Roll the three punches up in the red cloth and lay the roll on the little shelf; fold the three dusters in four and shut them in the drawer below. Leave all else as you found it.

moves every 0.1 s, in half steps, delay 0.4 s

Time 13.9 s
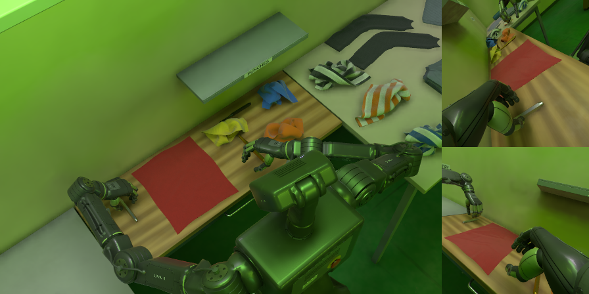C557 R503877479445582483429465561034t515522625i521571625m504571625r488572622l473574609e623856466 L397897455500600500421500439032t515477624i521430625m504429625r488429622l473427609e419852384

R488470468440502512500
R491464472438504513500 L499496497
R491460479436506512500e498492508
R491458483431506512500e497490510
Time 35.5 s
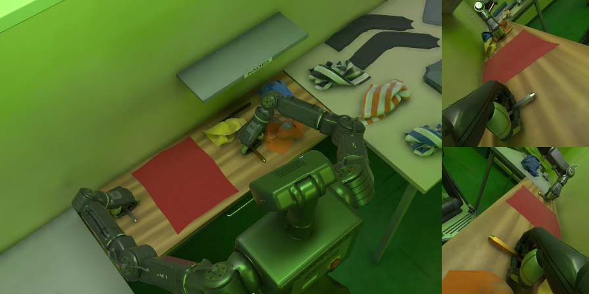C557 R506910516500600500421500438004t518533606i519559607m506544571r490540563l479539557e583855490 L396912455500600500422500437002t518467606i518442607m506456570r490460562l479461555e422855386

Rm500500497r500501497l500501498
R501500498 Lm500500497r499499499l500499499
R501496498m500500497l500501498 L502498497
R501492498m500501498r499501499 L502492497m500499498r499499499l500499499
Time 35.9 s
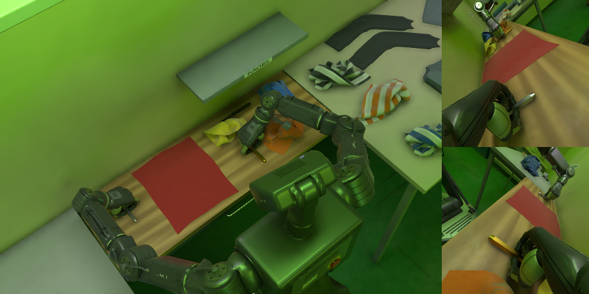C557 R506910516500600500421500438003t518533606i518559607m506544567r490540560l479540554e583855490 L396912455500600500422500437002t518466606i518442607m506456566r491460558l479461553e422855386

R501486498 L502486497
R501480498 L504480497
R502478497t500508497i501492497r500501499l500501499 L502478497t500493497i501508496r500498499l500499500
R502478497 L502478497
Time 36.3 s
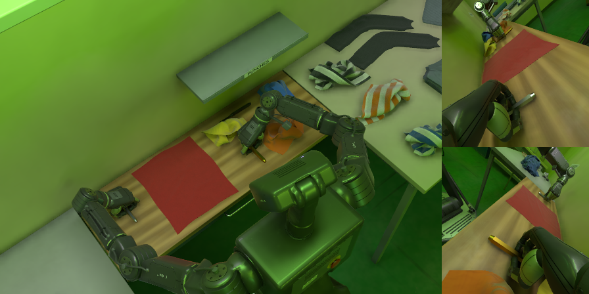C557 R506910516501600500421500438003t518533606i518559607m506544564r491541557l478541552e583854491 L396912455500600500422500437002t518466606i518442608m506456563r490459557l479460552e421855386

R499478497 L501478498
R499478497 L504478497
R501480498 L503480499
R500484500 L502484497
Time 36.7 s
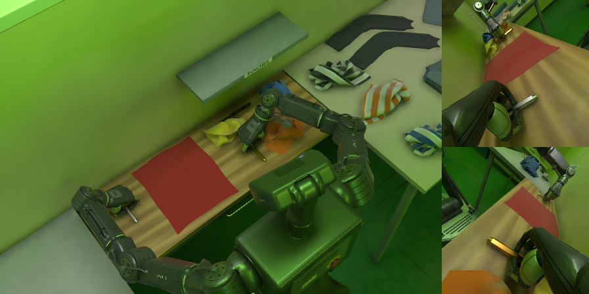C557 R506907516500600500421500438003t518533607i518557608m506545563r490542556l478542551e584853491 L396908454500600500422500437002t518466606i518443608m506455562r490458556l478458551e421855384

R500486500 L501486498
R501488498 L501488498
hold
L502496497
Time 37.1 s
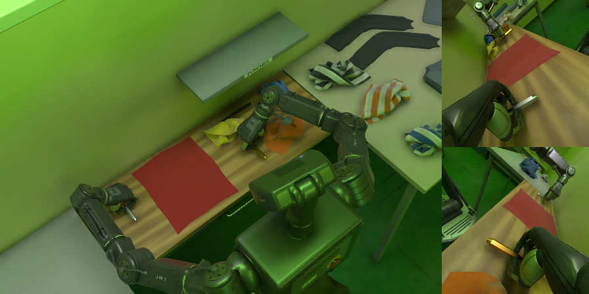C557 R506903516500600500421500438003t517533607i518557608m506545563r490542556l478542551e584852491 L396905454500600500422500437002t518466606i518443608m506455562r490457556l478458551e420854384

hold
hold
R490496490500506500500 L503496495500494500500
R480496479500512500500 L505496491500488500500
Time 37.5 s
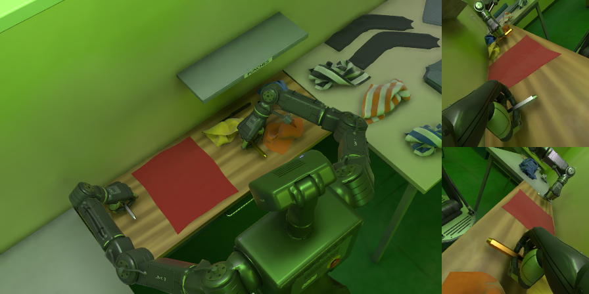C557 R506902516500600500421500438003t517533607i518557608m506545563r490542556l478542551e584852492 L396903454500600500422500437002t518466606i518443608m506455562r490457556l478458551e420854383

R468494471502518501500 L506496490500482500500
R464492466502520501500 L507496488500480500500
R462492465499522502500e498502499 L505494487500478500500
R462494465499522502500 L507494488502478501500
R463494468500522500500 L507496488500478500500
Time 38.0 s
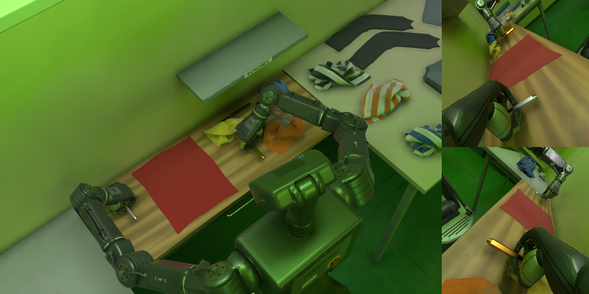C557 R503902513501600500418500443003t517533607i518557608m506545563r490542556l478542551e585853491 L397903454500600500426500433002t518466606i518443608m506455562r490457556l478458551e420857379

R464496466500522500500 L508496486501478498500
R465496469502524501500 L507496488501478498500
R467494470502524501500 L507496488500478500500
R468494471500522500500 L507496488500478500500
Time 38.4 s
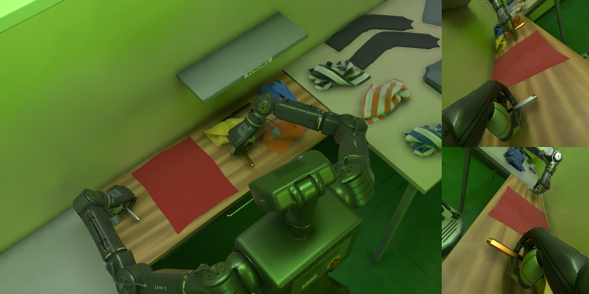C557 R495901506500600500410500457003t517533607i518557608m506545563r490542556l478542551e584854491 L398903451500600500438500422002t518466606i518443608m506455562r490457556l478458551e420861371

R470496472500522500500 L507496488500478500500
R470496472500522500500 L509496489500478500500i502508495
R471496474500522500500 L508496486500478500500
R473496475502522501500 L508496486500478500500e501504470
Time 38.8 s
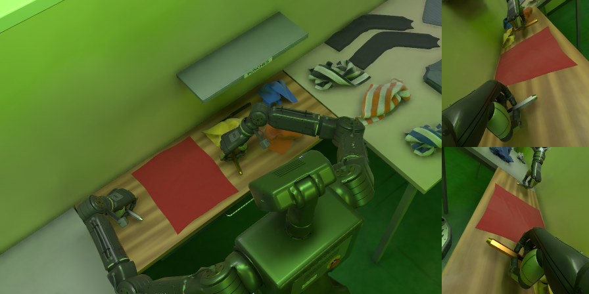C557 R487901500500600500404500473003t517533607i518557608m506545563r490542556l478542551e582855490 L399902449500600500452500413002t518466606i518443608m506455562r490457556l478458551e421864364

R474496474502522501500 L507496488500478500500
R474498476500522500500 L509496489500478500500
R474498476500522500500 L509498489500478500500
R474498476500522500500 L507498488500478500500
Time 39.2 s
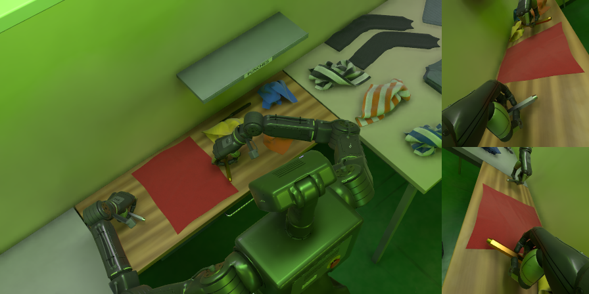C557 R480901495500600500401500490003t517533607i518557608m506545563r490542556l478542551e578858489 L401902447500600500467500406002t518466606i519443608m506455562r490457556l478458551e421866358

R475498475500522500500 L507498488500478500500
R474498476500524500500 L508496486500478500500
R476498477502524501500 L510496487500478500500
R476498477502522501500 L509498489500478500500
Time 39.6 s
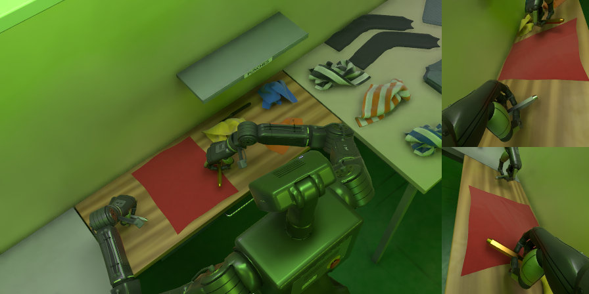C557 R474901490500600500400500506003t517533607i518557608m506545563r490542556l478542551e573861488 L402902444500600500483500402002t518466607i519443608m506455562r490457556l478458551e423868352

R478498478500522500500 L509498489500478500500
R478500478500522500500 L508496486499478502500
R478500478500522500500 L508496486499478502500
R480500479500522500500 L509498489500478500500
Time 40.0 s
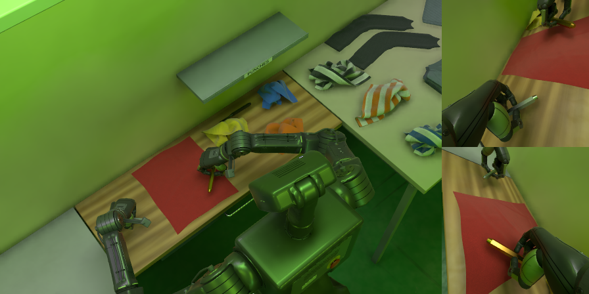C557 R469901485500600500403500523003t517533607i518557608m506545563r490542556l478542551e567865485 L403902442500600500499500400002t518466607i519443608m506455562r490457556l478458551e424869348

R479500481502522501500 L509498489500478500500
R479500481502522501500e465508485 L509496489500478500500
R480500482500522500500 L510498487500478500500
R482500483500522500500 L510498487500480500500
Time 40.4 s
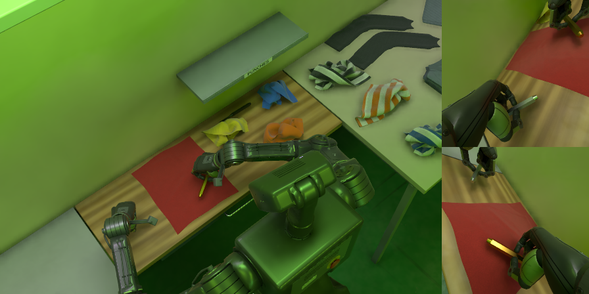C557 R463902480500600500408500539003t517533607i518557608m506545563r490542556l478542551e560868481 L404902439500600500516500401002t518466607i519443608m506455562r490457556l478458551e426871344

R483502481500522500500 L510498487498480499500
R483500481500522500500 L509496489498478499500
R484500484500522500500 L509498489499478502500
R486502485500522500500 L510498487499478502500
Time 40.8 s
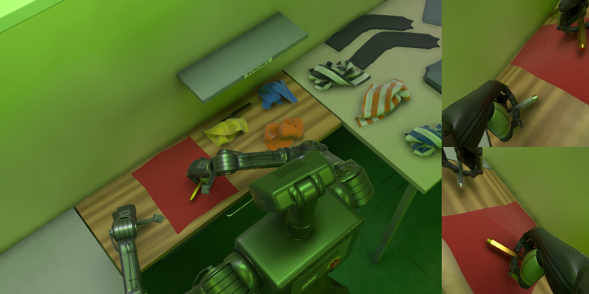C557 R458903476500600500416500554003t517533607i518557608m506545563r490542556l478542551e552871477 L406902437500600500532500405002t518466607i519443608m506455562r490457556l478458551e428873341

R486502485500522500500 L510498487500478500500
R489502487502520501500 L509498489500480500500
R490500490502518501500 L508498491500482500500
R493500492500514500500 L507498492500486500500
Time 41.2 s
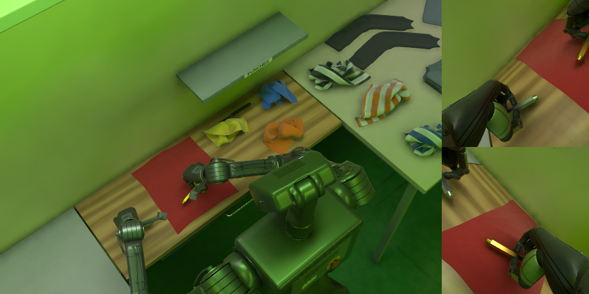C557 R454904473500600500426500567003t517533607i518557608m506545563r490542556l478542551e545873472 L407902434500600500547500412002t518466607i519443608m506455562r490457556l478458551e431875340

R496500495500510500500 L506496494499490502500
R499500497
hold
R503496499
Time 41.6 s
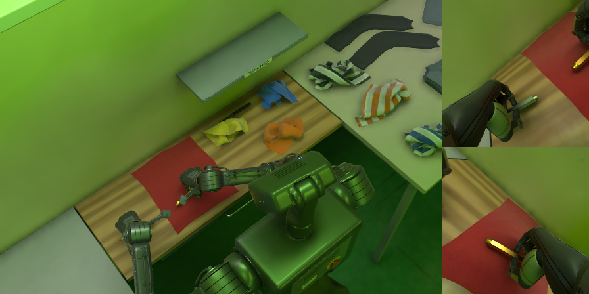C557 R451905470500600500436500577003t517533607i518557608m506545563r490542556l478542551e540874468 L408903432500600500559500419002t518466607i519443608m506455562r490457556l478458551e433877340

hold
hold
hold
hold
R503496502 L503498502
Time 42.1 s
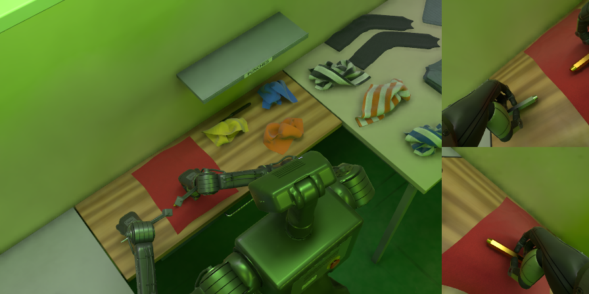C557 R451905470500600500439500579003t517533607i518557608m506545563r490542556l478542551e540874468 L409902431500600500561500421002t518466607i519443608m506455562r490457556l478458551e434877340

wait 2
R503496499
hold
R503500499 L503496499
R503506499500502500500
R503512499t501509495r500501500
R500514500500502500500
R502512501
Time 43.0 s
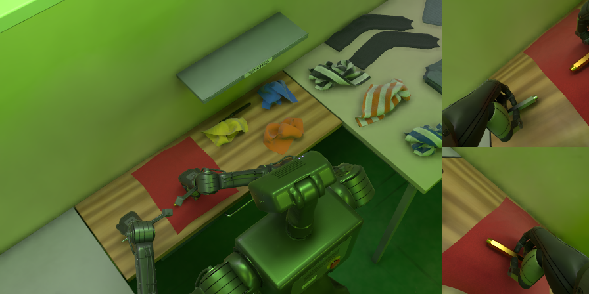C557 R451905470500600500439500579003t517533607i518557608m506545563r490542556l478542551e540874468 L409903432499600500561500421002t518466607i519443608m506455562r490457556l478458551e434877340

R503504499
hold
hold
R503498499t501504498i501496498
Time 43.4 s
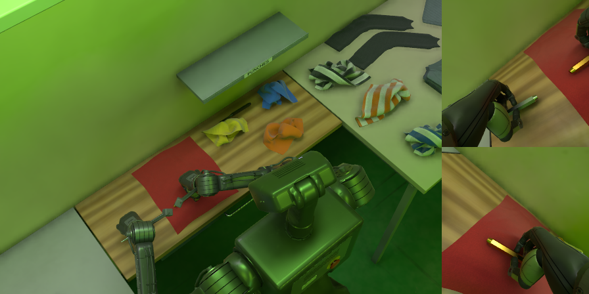C557 R451909470500600500440500580003t517533607i518557608m506545563r490543556l478542551e540875467 L409903432499600500561500421002t518466607i519443608m506455562r490457556l478458551e434877340

Rt500499500i500499500
Rt500498500i500502500
Rt500496501i500504500
Rt500493499i499509499m500499503r500499502l500499501
Rt500496499m500500506r500500504l501497503
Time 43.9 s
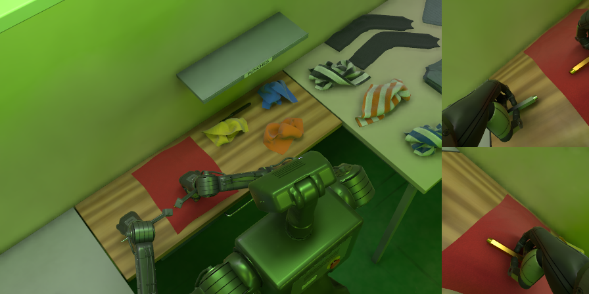C557 R451909470500600500440500580003t517533607i518558608m506545563r490543556l478542551e540875466 L409903432499600500561500421002t518466607i519443608m506455562r490457556l478458551e434877340

Rm500499507r500499504l500499504
Ri500501500m500500506r500497504l500499503
Rm500500505r500498504l501499506 Lt501493497
Rr500498504
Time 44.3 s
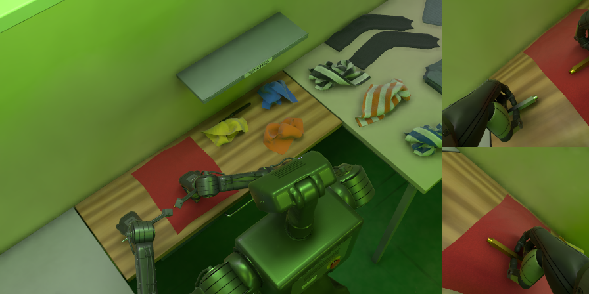C557 R451909470500600500440500580012t517527607i518564608m506544565r490542557l478541551e540875467 L409903432499600500561500421002t518466607i519443608m506455562r490457556l478458551e434877340

Rm500500502r500500502
Rr500500502
hold
Rr500500502
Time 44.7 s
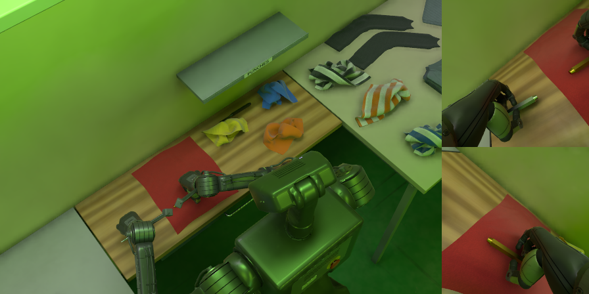C557 R451909470500600500440500580013t517527606i517567608m506544573r490540563l479539557e540875467 L409903432499600500561500421002t518466607i519443608m506455562r490457556l478458551e434877340

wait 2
R505484503
R508470507
R509464508e499486518
R509466505500498500500
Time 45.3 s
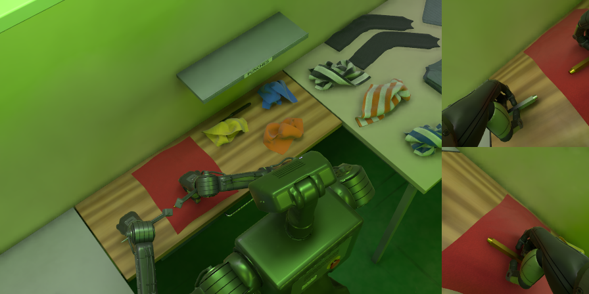C557 R451909470500600500440500580013t517527606i517567608m506544574r490540566l479539559e540875467 L409903432499600500561500421002t518466607i519443608m506455562r490457556l478458551e434877340

R509466505
R509468505
R507478504500498500500
R503490502
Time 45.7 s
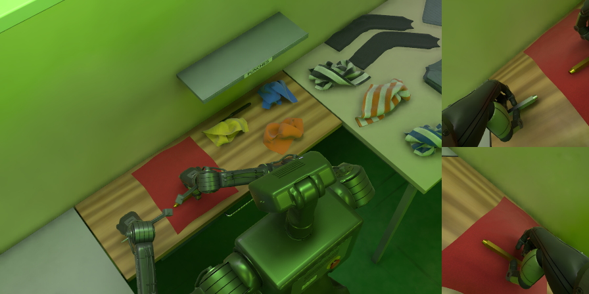C557 R452902472500600501439500580013t517527606i517567608m506544574r490540566l479539559e540873469 L409903432500600500561500421002t518466607i519443608m506455562r490457556l478458551e434877340

hold
hold
R513494510t499494500i499506500 L509492496
R525488521t498487506i498517508 L516486493
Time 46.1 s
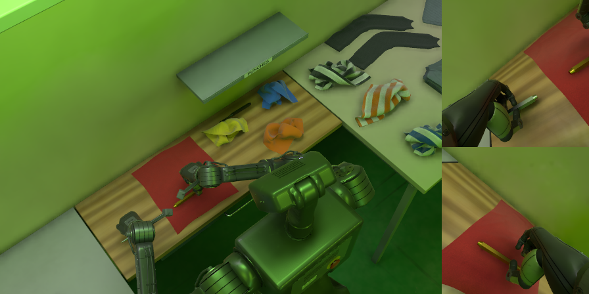C557 R453898472500600500438500579013t517527606i517567608m506544574r490540566l479539559e540872471 L409903432499600500561500421002t518466607i519443608m506455562r490457556l478458551e434877340

R535482531t499483514i498525517 L519486495502500501500
R540480539t499477517i499522515 L522488501503500502500
R543480542t500482511 L524492507505500503500
R542482544t500491503i500503501 L525494509506500506500
R540482543t499497500 L527494513506500506500
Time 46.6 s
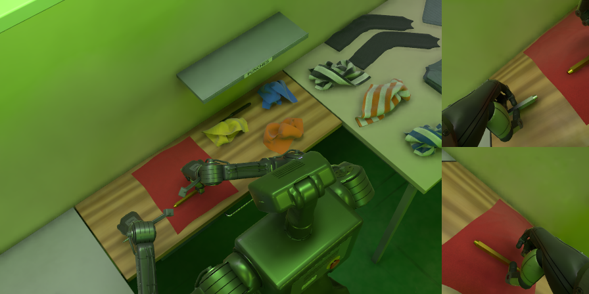C557 R456897475500600500438500579028t516518610i516579614m506544574r490540566l479539559e544871473 L411901431499600500561500421002t518466607i519443608m506455562r490457556l478458551e434877339

R539482545e539486524 L530494517506500506500
R539484545e539484524 L530496517506500506500
R539486545 L531496518509500505500
R537488544 L533496519509500505500
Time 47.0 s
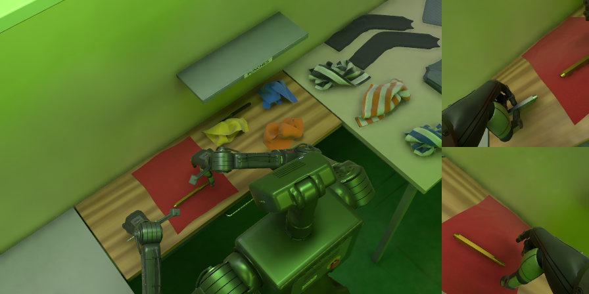C557 R465893484500600501438500579056t516499624i515596625m506544574r490540566l479539559e553870478 L415900432496600504561505421002t518466607i519443608m506455562r490457556l478458551e437879340

R537488544 L535496520506500506500
R536490546 L532496520506500506500
R538492547 L532496520508500507500
R536494546 L530496519509500505500
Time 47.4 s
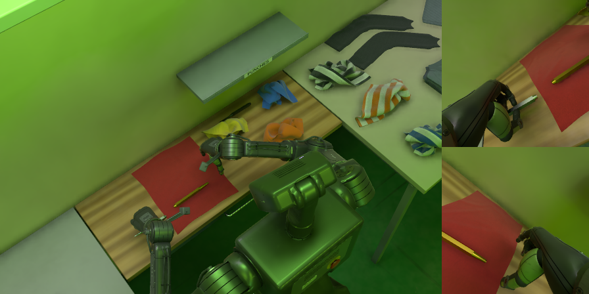C557 R473890494500600500438500579058t515497624i515596625m506544574r490540566l479539559e561867483 L421900437493599509561512422002t518466607i519443608m506455562r490457556l478458551e440882342

R536496546 L530496519507500504500
R535498547 L527498517504500505500
R534498546 L527498517504500505500
R534498546 L527498517507500504500
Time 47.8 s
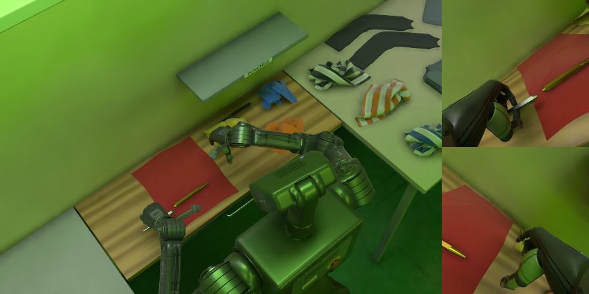C557 R480888504500600501438500579058t515497624i515596625m506544574r490540566l479539559e569865485 L428900441488598514560518422002t518466607i519443608m506455562r490457556l478458551e445886345

R533498548 L527498517507500504500
R530500549 L528500516505500503500
R530500549 L527500517504500505500
R530500549e523482508 L527500517504500505500
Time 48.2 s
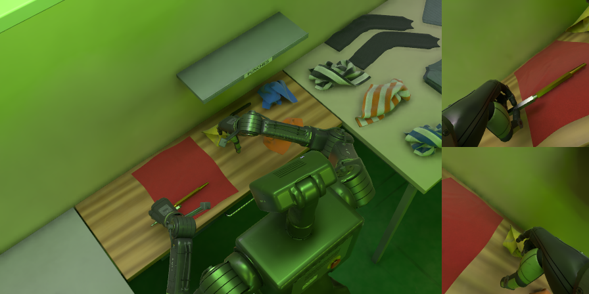C557 R487888514500600500438500579058t515497624i515596625m506544574r490540566l479539559e576862486 L433899446485597518560523423002t518466607i519443608m506455562r490457556l478458551e449888348

R529500551 L525498516505500503500
R528500552 L528498516505500503500
R526502551 L525500516507500504500
R526502551 L527500517507500504500
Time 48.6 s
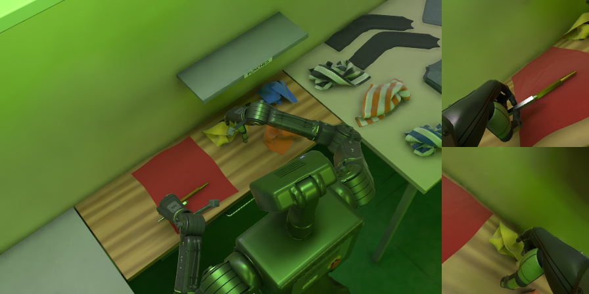C557 R494889525500600500438500579058t515497624i515596625m506544574r490540566l479539559e582859488 L439900450482596522559528424002t518466607i519443608m506455562r490457556l478458551e453890351

R524502550500500500500 L525500516504500505500
R522502547 L524500514504500505500
R519502540 L519500511505500503500
R515502531 L516500509
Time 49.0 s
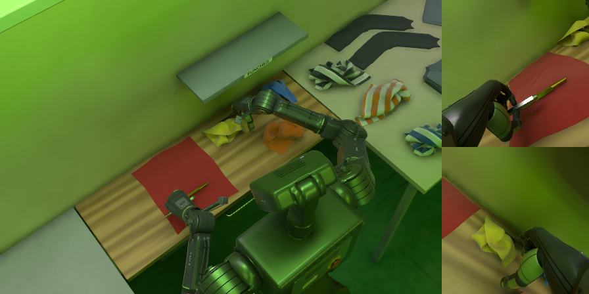C557 R500889537500600500438500579058t515497624i515596625m506544574r490540566l479539559e584857489 L444900454480594526558533426002t518466607i519443608m506455562r490457556l478458551e458892354

R511500522 L510500506502500501500
R506498510
hold
hold
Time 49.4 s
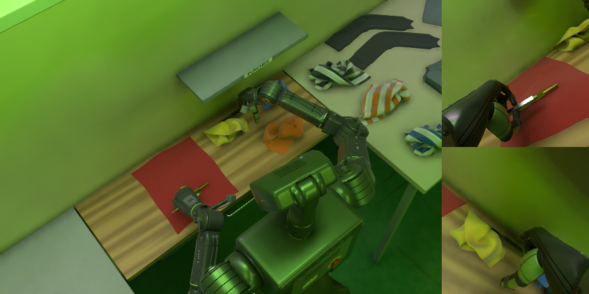C557 R504891547500600500438500579058t515497624i515596625m506544574r490540566l479539559e584855490 L449901458477593529557537427002t518466607i519443608m506455562r490457556l478458551e461893356

hold
R499498497
hold
R496498495 L497498496
hold
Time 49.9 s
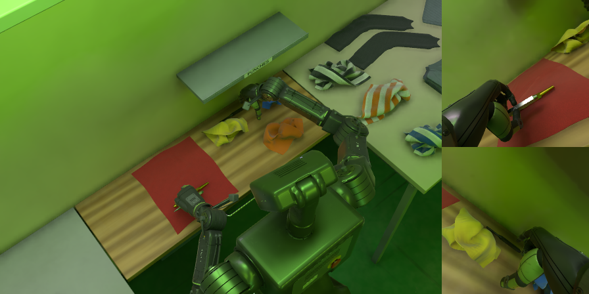C557 R506891549500600500438500579058t515497624i515596625m506544574r490540566l479539559e584855490 L450901458477593529557537427002t518466607i519443608m506455562r490457556l478458551e462894356

hold
hold
R494502503 L504498505
R486508508 L508500511e501500514
R480514512 L512502516e504500518
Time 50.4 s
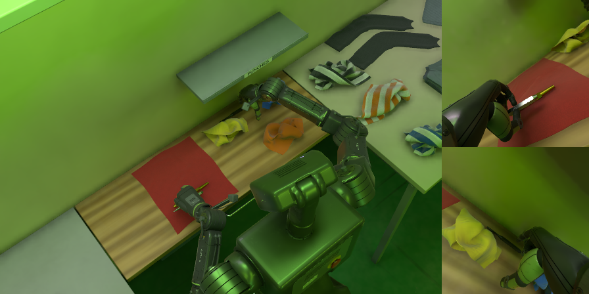C557 R505891549500600500438500579058t515497624i515596625m506544574r490540566l479539559e584855490 L450901458477593529557537427002t518466607i519443608m506455562r490457556l478458551e462893356

R477516512 L513506519500498500500e507500520
R482520511 L512508516t502492496e504500518
R486522508 L509510512e496498516
R490524506 L506512510e490496510
R492524502 L505512507502498501500e489496508
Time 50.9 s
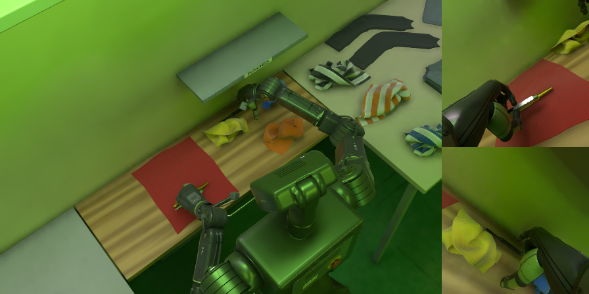C557 R502894552500600500438500579058t515497624i515596625m506544574r490540566l479539559e579856490 L452902461477593529557537427002t518466607i519443608m506455562r490457556l478458551e463893359

R495526502 L503514504e494498503
R496524500 L501514503
R498518499 L502512501
R501512498 L501510498
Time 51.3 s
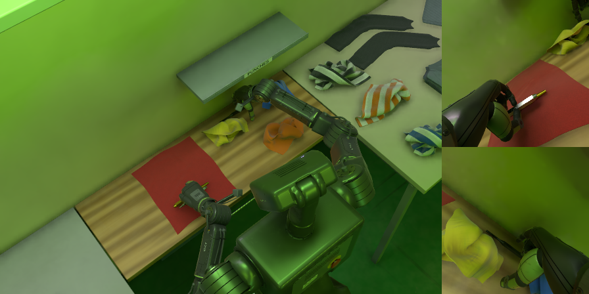C557 R499899554500600500438500579058t515497624i515596625m506544574r490540566l479539559e575857490 L453905465476593529558537427002t519466607i519443608m506455562r490457556l478458551e461893362

R501506498
R499500497
hold
hold
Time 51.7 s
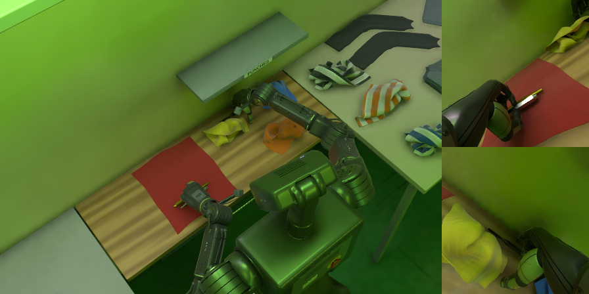C557 R498904554500600500438500579058t515497624i515596625m506544574r490540566l479539559e574859489 L454908465476593529558538428002t519466607i519443608m506455562r490457556l478458551e462893361

hold
hold
hold
R501494498
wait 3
R500498496t501508498i500490495 Lt500496498i500504498
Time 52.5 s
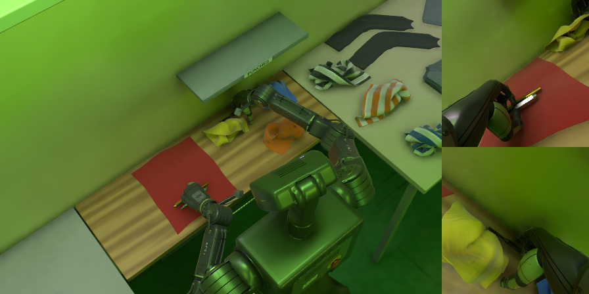C557 R498905554500600500438500579058t515497624i515596625m506544574r490540566l479539559e574859489 L454908465476593529558538428002t519466607i519443608m506455562r490457556l478458551e462893361

Rt501512493i500487490 Lt500499500i500501500
R503498495t500513487i501487485 Lt500502500i500498500
R503496495t500510492i500498500 Lt500505501i500496499
R503496495t499506498i500496500m500500498r500501498l500501499 Lt500506500i500492499m500501503r500501502l500501501
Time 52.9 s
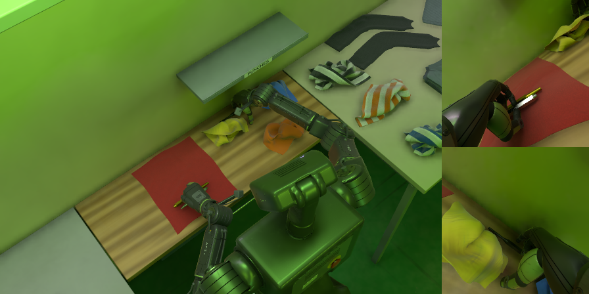C557 R498905554500600500438500579054t515499624i515593625m506544574r490540566l479539559e574859489 L454908465476593529558538428002t519466607i519443608m506455562r490457556l478458551e462893361

R501496494t500502495i500498495m500500501r500501500l500500501 Lt499503499i499494500m500501507r500500504l501502505
R503500495t500502496i500497497m500499500r500500499l500501500 Lt499500499m500502507r500501503l500501503
R503498495t500504496i500498499m500500498r500500498l500500498 Lm500500506r500502506l501502503
R501496494t500504498i500497501m500500497r500500497 Lt499499500m500500505r500502505l501502503
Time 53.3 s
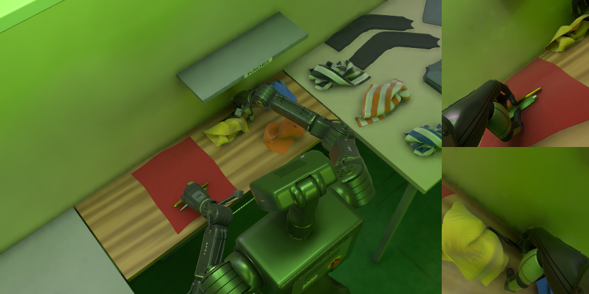C557 R499904554500600500438500579034t515514614i515582617m506544574r490540566l479539559e575859489 L454908465476593529558538428009t519471607i519439607m506456563r490457556l478458551e462893361

Rt500498498i500500495m500500501r500500501l500499501 Lr500501505
R500496496t500498501i500501499m500500502l500500501 L499500497r500500502
Rt500497500i500503499m500500502l500500502 Lm500500501r500500502l500500502
Ri500501499
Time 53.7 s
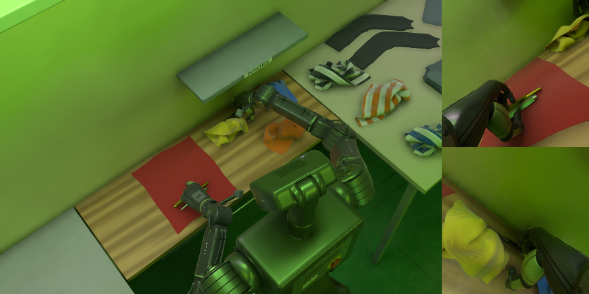C557 R499905553500600500438500579027t515518609i515577613m506543572r490540564l479539558e576859489 L454908465476593529558538428010t518471607i518436607m506457572r490460563l479461556e462893361

Rt500499499
Ll500499501
hold
Rt500497504i500505507 L501496498
R501494498t500492512i499515516 L501484494
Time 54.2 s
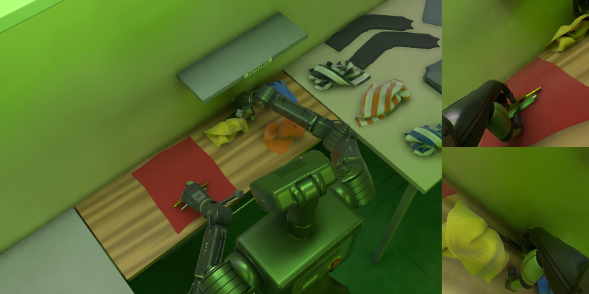C557 R500905553500600500438500579031t515515609i516579609m506543574r490540566l479539560e576859489 L454908465476593529558538428009t518471607i518435607m506457574r490460566l479461559e462893361

R501492498t498486515i500513514 L503470490500502500500
R499490497t499488510 L503460483498504499500
R499488497t503493504i501501501 L500458479498504499500
R499488497t502498501 L494464478497506496500
R499490497 L488470477494508494500
R498490499t498500500 L481474473491510495500
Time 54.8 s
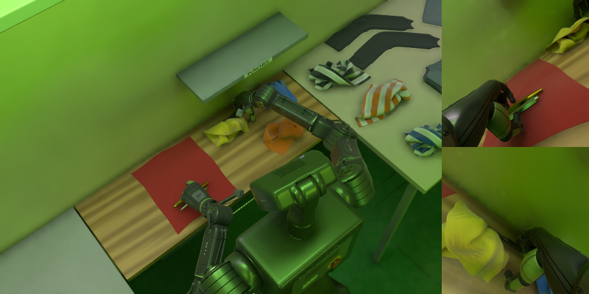C557 R500904553500600500438500579050t514503623i515594625m506543574r490540566l479539560e576859489 L454905464476593529558537427009t518471607i518435607m506457574r490460566l479461560e461893361

L476476468490508494500
R498494499 L470480464490508494500e457484483
R498494499 L464482462491508495500e452480475
R497494501 L457484458492508493500
